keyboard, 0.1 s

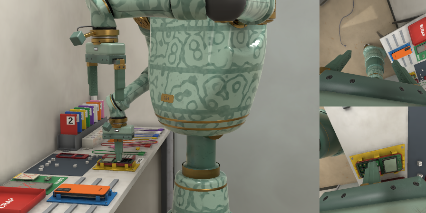R -155 459 1649, 0 100 0, -98 1 17, 0. L -130 143 1082, 0 100 0, -61 0 79, 110. Base. Camera 503, 0 16 99, 100 0 0

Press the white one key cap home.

R> f2
